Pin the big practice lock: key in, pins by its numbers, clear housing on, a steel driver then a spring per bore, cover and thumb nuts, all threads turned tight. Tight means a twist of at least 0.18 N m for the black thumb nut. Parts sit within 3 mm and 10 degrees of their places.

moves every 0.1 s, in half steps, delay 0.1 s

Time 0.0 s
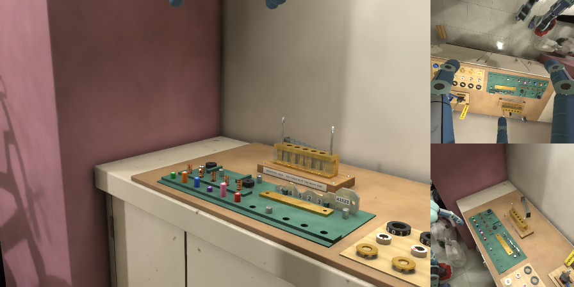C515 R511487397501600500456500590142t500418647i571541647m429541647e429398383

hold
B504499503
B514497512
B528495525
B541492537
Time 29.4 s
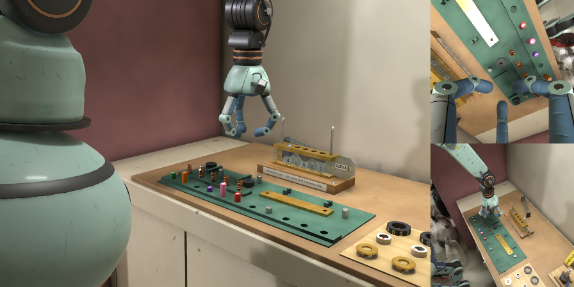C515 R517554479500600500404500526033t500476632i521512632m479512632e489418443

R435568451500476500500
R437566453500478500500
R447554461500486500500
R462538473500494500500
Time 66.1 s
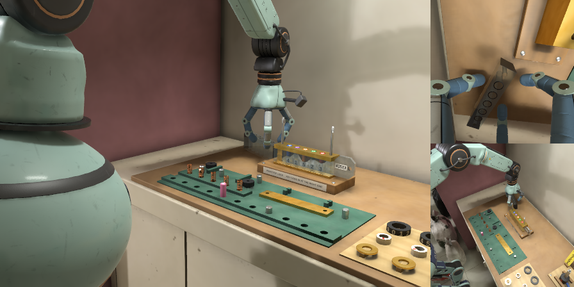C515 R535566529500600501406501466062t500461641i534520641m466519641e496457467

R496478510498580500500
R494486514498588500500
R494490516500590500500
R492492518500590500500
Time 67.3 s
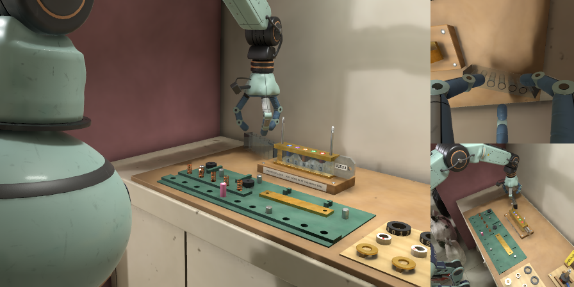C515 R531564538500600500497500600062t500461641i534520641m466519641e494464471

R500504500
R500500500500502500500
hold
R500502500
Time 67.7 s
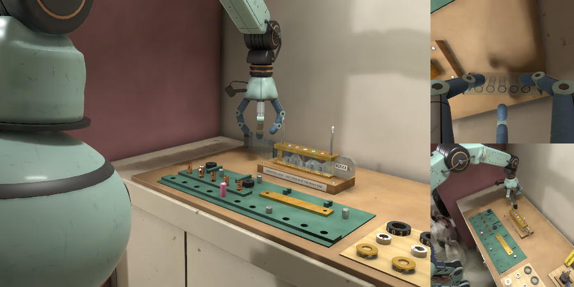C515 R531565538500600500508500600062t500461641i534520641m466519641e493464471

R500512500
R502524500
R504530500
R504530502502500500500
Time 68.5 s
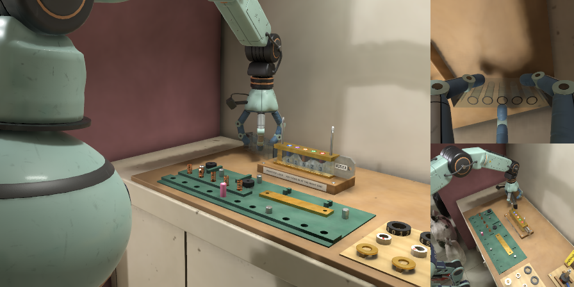C515 R532573539500600500508500600062t500461641i534520641m466519641e494470472

hold
hold
hold
Rt500505496i495497494m504498494
Rt500506493
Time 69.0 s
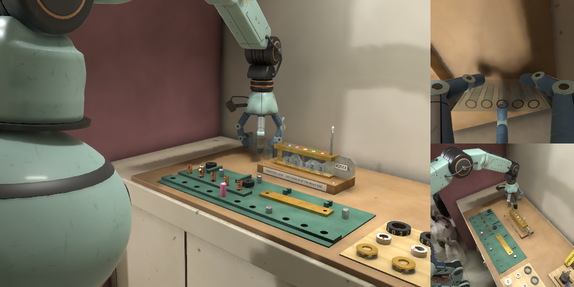C515 R532574539500600500508500600060t500462640i533519640m468519639e494471472

Ri496497494m504498494
Ri496497496m504498496
Ri496498498m504498498
Ri496498499m504498499
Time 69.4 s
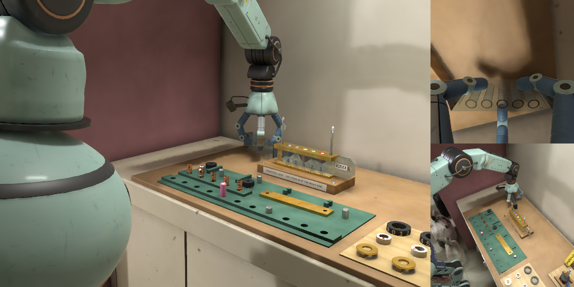C515 R532574539500600500508500600048t500467634i527515633m473516633e494471472

Rt500502499i495497500m505497500
Rt500503499i495497500
Rt500504499i495497500m502499500
Rt500504499i495497499m500500499
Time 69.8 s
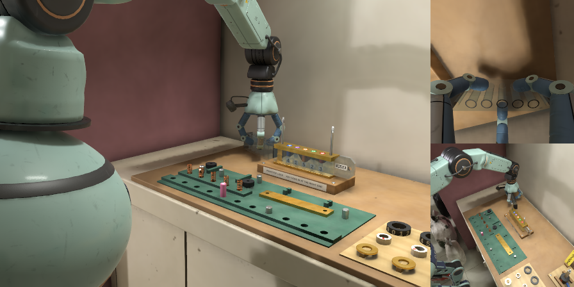C515 R532574539500600500508500600040t500470633i523513634m476514633e494471472

Rt500503500i494497499
Rt500506500i498500499
hold
Rt500505500
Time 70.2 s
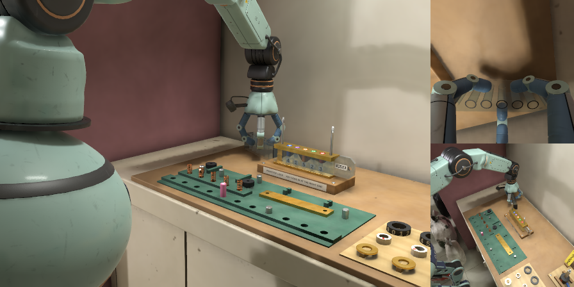C515 R532574539500600500508500600036t500475633i521511633m475515633e494471472

Rt500504500m501500500
Rt500504500
Rt500501500
Rt500502498i495497497m506496497
Rt500505496i490494494m511493494
Rt500508494i487493492m514491492
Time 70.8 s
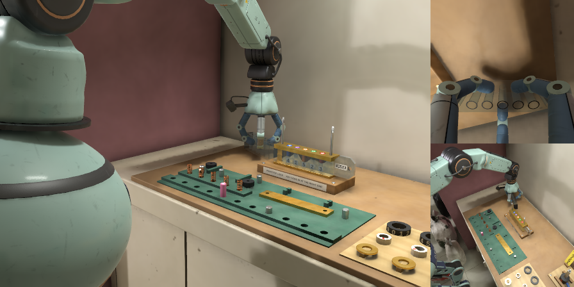C515 R532574539500600500508500600033t500478633i519510632m475515633e494471472

Ri490496494
Rt500508496i491499496m515491492
Rt500504498i496504500m511492494
Rm510492495
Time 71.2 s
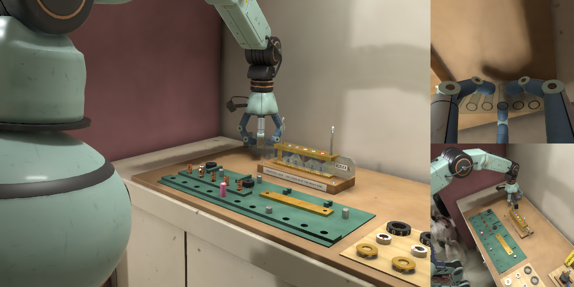C515 R532574539500600500508500600028t500480631i516505630m476515632e494471472

Ri495504500m510491494
R500488500
R500466498
R504442490500496500500
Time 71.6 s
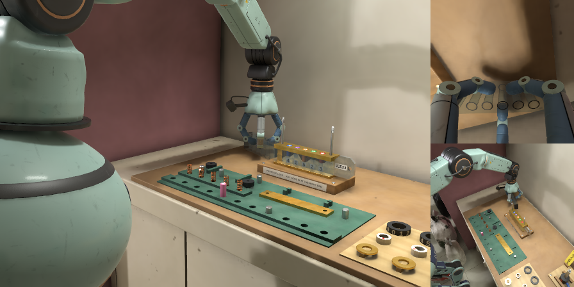C515 R532573539500600500508500600028t500480632i516506631m475515632e494468471

R512422474500490500500t500504497i494504498m511490493
R519414458500488502500t500505496i492503497m513490492
R523416444500486502500t500506496i491503496m514489491
R527424432498484500500t500507496m514489492
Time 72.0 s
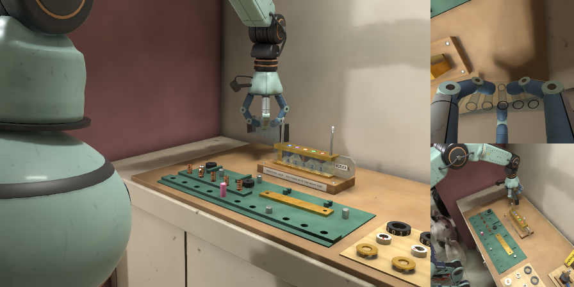C515 R535556532499600501501499600028t500480632i516507631m474514632e495451465

R531430427498482500500
R533438423500482500500
R533446421500484500500
R535452415498484500500
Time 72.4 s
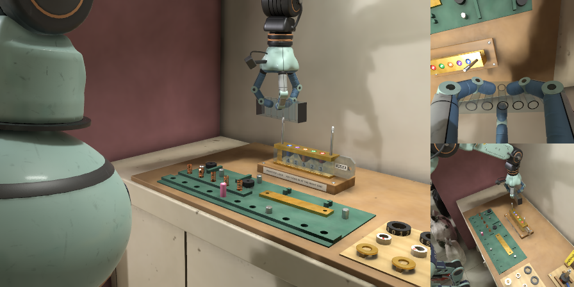C515 R542542516500600501488499599028t500480632i515507631m474514633e497435454

R537458413498484502500
R535472417500486502500
R531490427500488500500
R523508444498490500500
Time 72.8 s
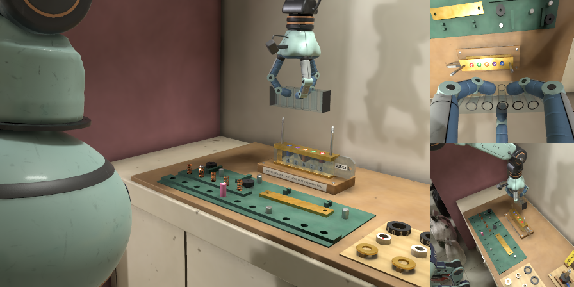C515 R549535498499600501477499597028t500480632i515507631m474514633e499427444

R513522466t500506496i492503497m515489491
R506522484
R502512494
hold
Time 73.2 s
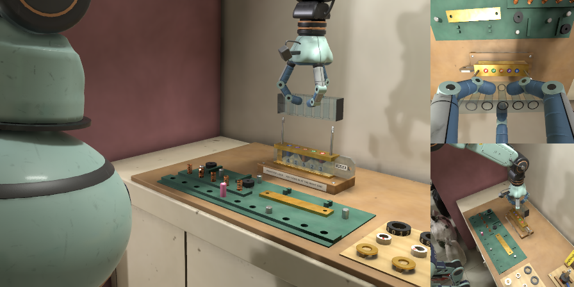C515 R552539491499600500474500596028t500480632i515507631m474514633e501427443

Ri492504497
hold
R498500498502498502500
R496504494504498506500
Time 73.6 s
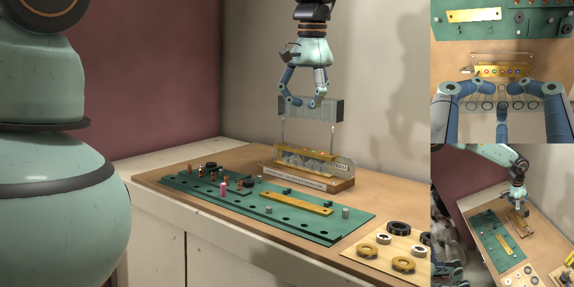C515 R552539491499600500474500596028t500480632i515507631m474514633e501427443

R496508494504498506500i493505498m515488490
R498510496502498504500
R498512500
R500516502
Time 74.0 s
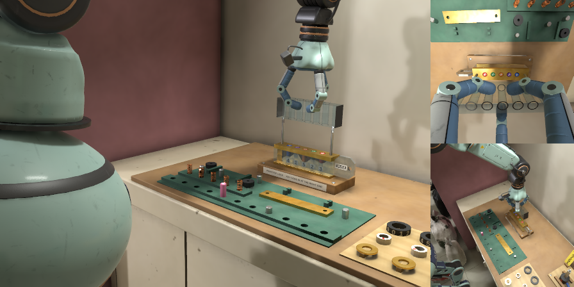C515 R551542490495600502472497596028t500480632i515507631m474514632e502428443

R500520500
R500518500
R500514500
hold
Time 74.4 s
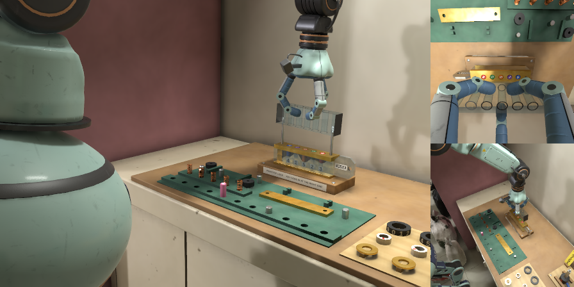C515 R551545490495600502472497596028t500480632i515507631m473513632e503430443

hold
hold
hold
R500500500
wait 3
R498500500500498500500
hold
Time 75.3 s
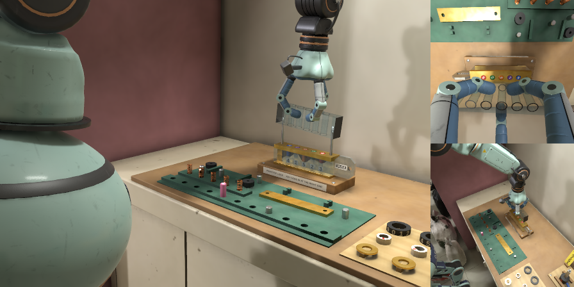C515 R551546490495600502471496596029t500480632i515508631m473513632e503430443

R500500498
hold
hold
hold
R500512500
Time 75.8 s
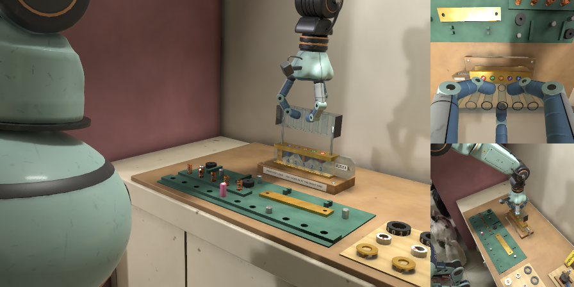C515 R551546490495600502471497596029t500480632i515508631m473513632e503430443

R500524500
R500532500
R500532500
R500530500m516489489
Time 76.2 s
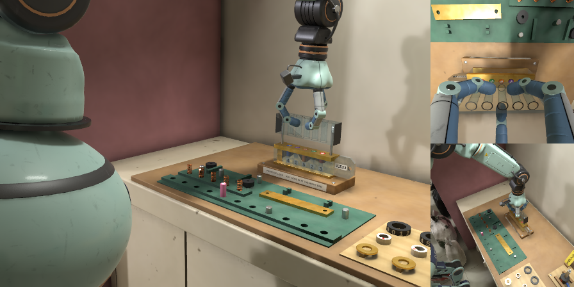C515 R551551490495600502471497596029t500480632i515508631m473514632e505433444

R500526500
R500520498
R500512498
R500506500
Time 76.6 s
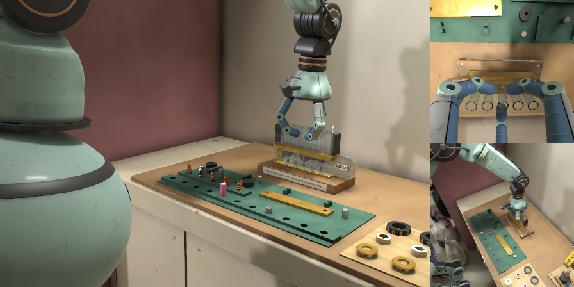C515 R551556490495600502471497596029t500480631i515508632m473514632e506436446

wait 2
Rt500504498i496501499m513491493
Rt500501499i498501499m505497498
Rt500499500i501501500m499500500
R500502498t500497500i503502500m497501502
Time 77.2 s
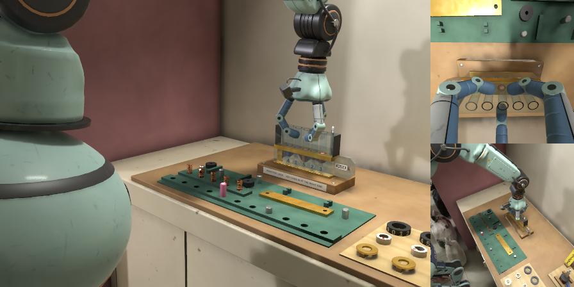C515 R551557490495600502471497596029t500480631i515508631m473514632e506437446

Rt500494500i505503500m496502504
Rt500486505i520512510m486508515
Rt500485510i518511511m487509514
Rt500487510m494505508
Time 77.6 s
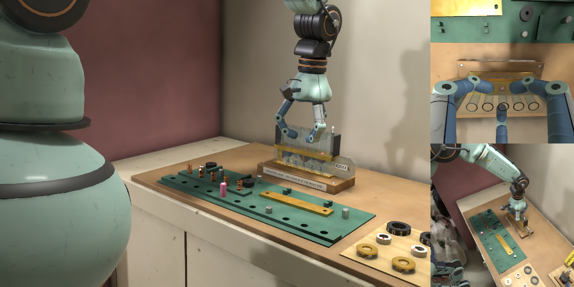C515 R551557490495600502471497596053t500470634i527515637m463520643e506437446

Rm504499499
Rt500495503i501501501m507497496
Rt500498500
Rm502499498
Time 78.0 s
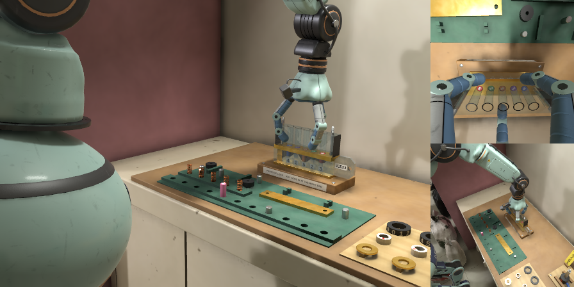C515 R551557490495600502471497596066t500459643i535520642m464521644e506437446

hold
hold
R500478500t500506496i490494490m509494490
R500458498t500513490
